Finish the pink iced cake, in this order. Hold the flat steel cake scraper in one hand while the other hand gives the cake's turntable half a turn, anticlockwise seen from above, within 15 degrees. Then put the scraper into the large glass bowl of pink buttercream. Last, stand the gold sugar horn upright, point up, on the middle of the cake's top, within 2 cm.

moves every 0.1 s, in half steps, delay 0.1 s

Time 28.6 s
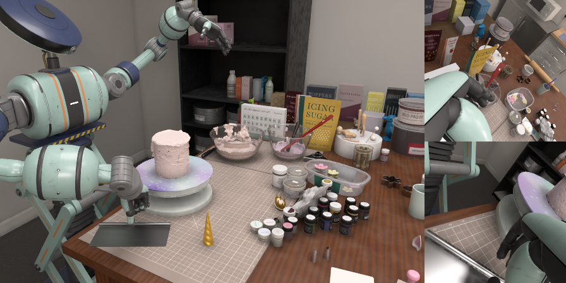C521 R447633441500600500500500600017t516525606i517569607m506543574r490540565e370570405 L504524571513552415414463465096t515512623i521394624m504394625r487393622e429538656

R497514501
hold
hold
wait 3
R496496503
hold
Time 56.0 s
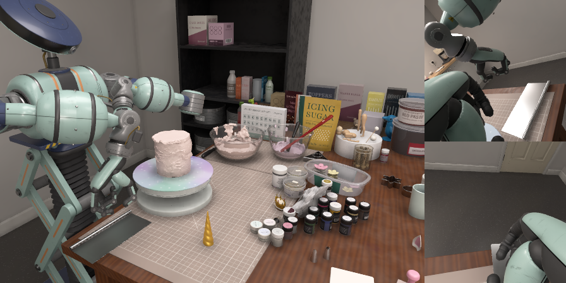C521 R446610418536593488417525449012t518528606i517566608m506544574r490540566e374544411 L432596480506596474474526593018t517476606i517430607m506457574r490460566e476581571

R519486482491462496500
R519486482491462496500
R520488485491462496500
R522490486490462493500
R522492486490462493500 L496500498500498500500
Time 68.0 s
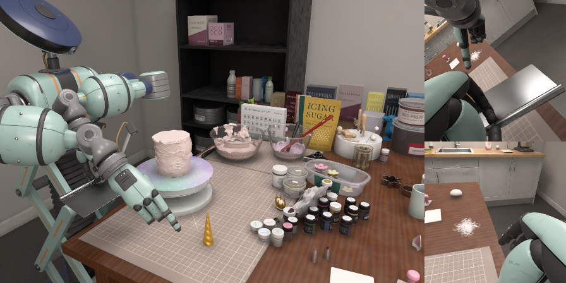C521 R476601401544587524552498414070t515488623i515602625m506544574r490540566e356549403 L427600438502600500419502558000t518464606i519444608m506455563r490457555e449554521

Rt500510501i500488500 L510436569502522477500e529430556
Rt500512501i500490500 L517428576502522477500e535438567
Rt500509500i500490500 L527432579501520478500e542458575
Rt500506499i500494500 L541436577497512483500t502486493i504516488e545470583
Rt500507499i500495500 L557440573494504489500e550484592
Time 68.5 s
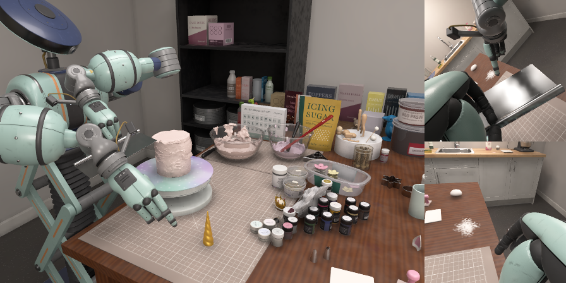C521 R476600401544587524552498414046t515503625i516584625m506544574r490540566e356549403 L433583456522598499432516572000t518464606i519444608m506455563r490457555e457537536

Rt500509499 L567448569492498494500e548496595
Rt500501500i500495500 L572450564489496495500e545500598
Rt500511500i500486499m500500498r500500498 L574452563488494497500
Rt500502500i499500500m500500501r500500501 L577452567488494497500
Rt500504500i500499500m500500501r500500501 L577456567488494497500
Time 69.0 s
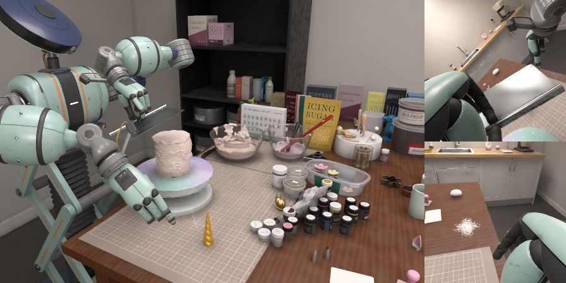C521 R476600401544587524552498414031t515513625i515573625m506544573r490540565e356549403 L452570473527596490432526568000t518464606i519445608m506455563r490457555e467533561

Rt500499500i500508500m500500501 L574460568491492496500
Ri500504500 L572472573495490496500
R497500505 L569486579500490496500
R508506517 L565500583505490498500
R519516531 L561510586510488498500
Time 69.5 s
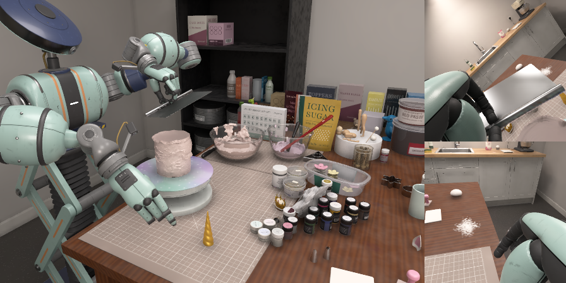C521 R476601402544587524552498414034t515514624i515580625m506544574r490540566e357549403 L472563492531594488428532562000t518464606i519445608m506455563r490457555e472537587

R527522541 L561514588512488499500
R530524545 L559516587512488499500
R530524545 L559516587512488499500
R528522544 L556516588510488498500e487526565
R523520540 L556518588511490501500
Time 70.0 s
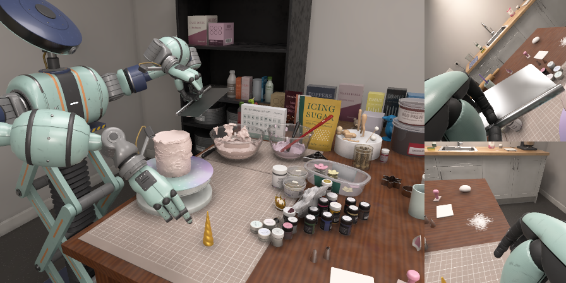C521 R484607412544587524552498414034t515514624i515580625m506544574r490540566e366550406 L489568516533594500422527557000t518464606i519445608m506455563r490457555e471544608

R518516533 L553522589511492501500
R509510518 L551528590511494505500
L548534591510496507500
L547534588510496507500
R495496502 L546536590509496509500t501486493i504516487
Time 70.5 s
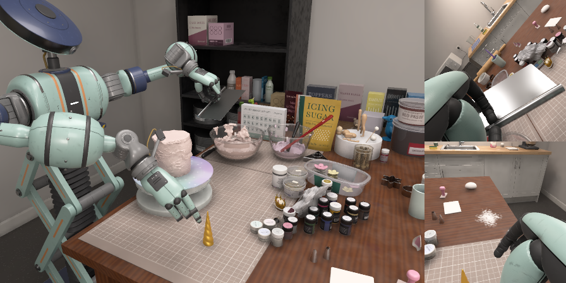C521 R488610417544587524552498414034t515514624i515580625m506544574r490540566e372552408 L503576540529595511418519554000t518464606i519445608m506455563r490457555e464553628

L544536589509498509500
L545536592507498508500
L546536590507498508500e478520529
L545540587509498509500e480512524
L538540575507498508500
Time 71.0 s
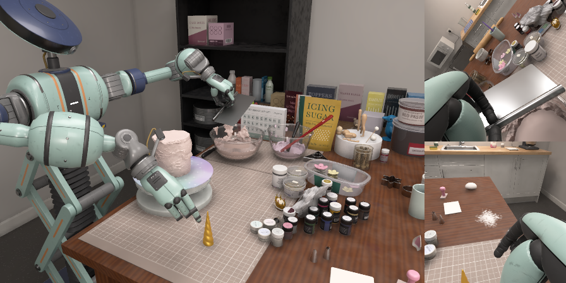C521 R488610417544587524552498414034t515514624i515580625m506544574r490540566e372552408 L516586564521596519416507553000t518464606i519445608m506455563r490457555e454561643

L530542563506498505500
L518550542
L509556524
L503552512500500500500
L501540507
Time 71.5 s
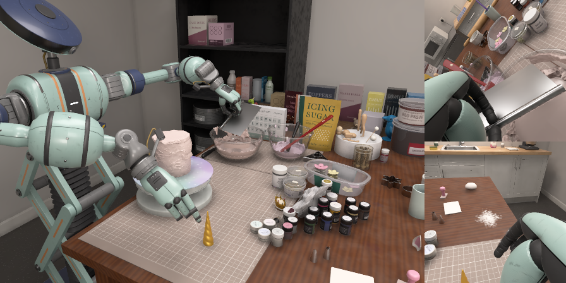C521 R488610417544587524552498414034t515514624i515580625m506544574r490540566e372552408 L522600576517596523415502553000t518464606i519445608m506455563r490457555e448565649

L500522504
L498506504
hold
hold
hold
hold
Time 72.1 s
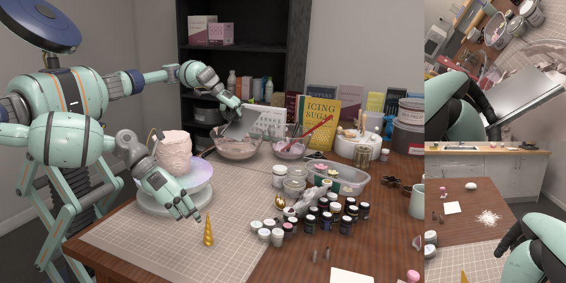C521 R488610417544587524552498414034t515514624i515580625m506544574r490540566e372552408 L523605577517596523415502553000t518464606i519445608m506455563r490457555e447566650

L498496499
hold
hold
L497496501
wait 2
L497500501
L497504501
L496508500t501486494i504517486
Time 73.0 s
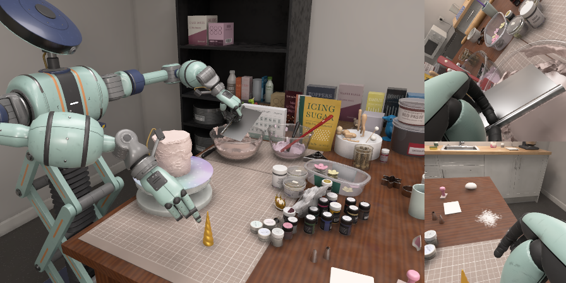C521 R488610417544587524552498414034t515514624i515580625m506544574r490540566e372552408 L523605577517596523415502553000t518464606i519445608m506455563r490457555e448566650

L496510500
L497510501
L497510501
L496510503
L496508500
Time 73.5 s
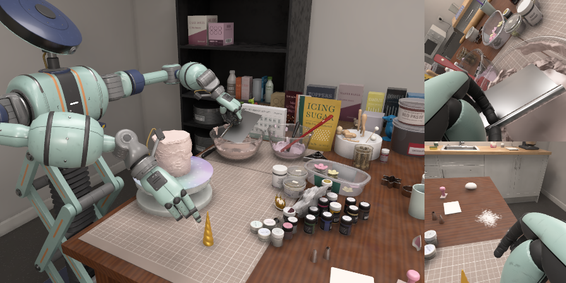C521 R488610417544587524552498414034t515514624i515580625m506544574r490540566e372552408 L523608576517596523415502553000t518464606i519445608m506455563r490457555e448566650

L496508500
L496508500
L497510501
L497510501
L497510501
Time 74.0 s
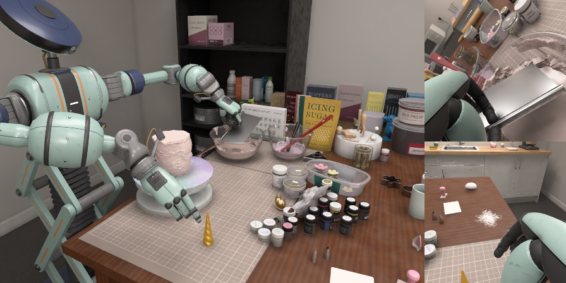C521 R488610417544587524552498414034t515514624i515580625m506544574r490540566e372552408 L523611576517596523415502553000t518464606i519445608m506455563r490457555e448567650

L497508501
L497508501
L496508500
L496508500
L497508501
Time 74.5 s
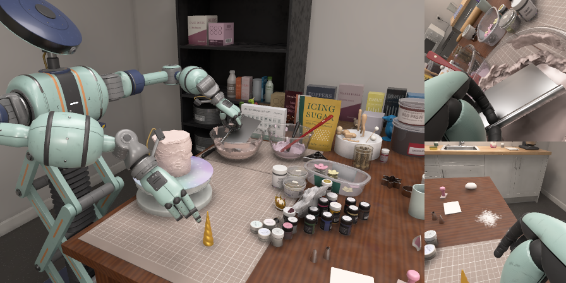C521 R488610417544587524552498414034t515514624i515580625m506544574r490540566e372552408 L522614576517596523415502553000t518464606i519445608m506455563r490457555e448568650

L497508501
L497508501
L497506501
L497504501
L497504501
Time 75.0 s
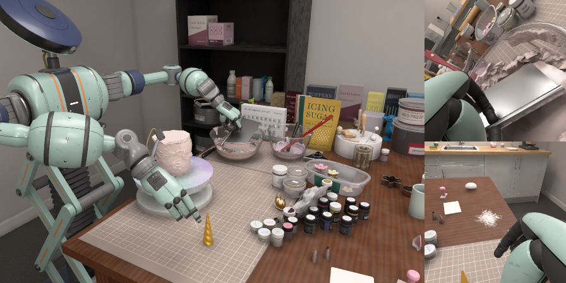C521 R488610417544587524552498414034t515514624i515580625m506544574r490540566e372552408 L523617576517596523415502553000t518464606i519445608m506455563r490457555e448568650

L497504501
L497504501
L496506503
L496506503
L496506503
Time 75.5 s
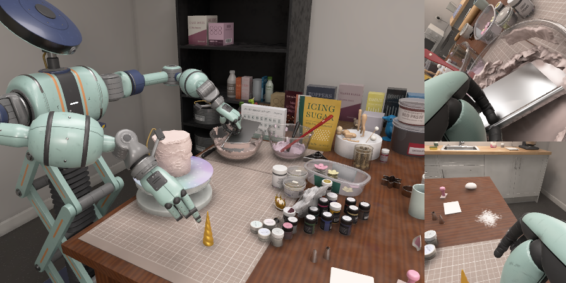C521 R488610417544587524552498414034t515514624i515580625m506544574r490540566e372552408 L523618576517596523415502553000t518464606i519445608m506455563r490457555e448568650

L497504501
L497504501
L497504501
L497506501
L497504501
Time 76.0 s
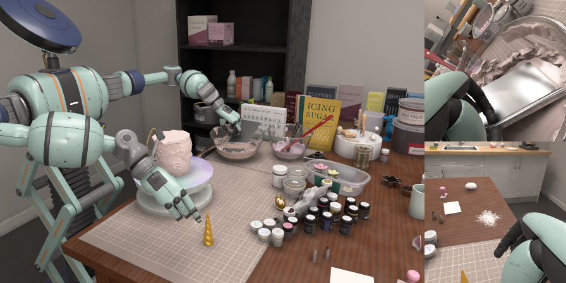C521 R488610417544587524552498414034t515514624i515580625m506544574r490540566e372552408 L523620576517596523415502553000t518464607i519445608m506455563r490457555e448569650

hold
hold
hold
hold
hold
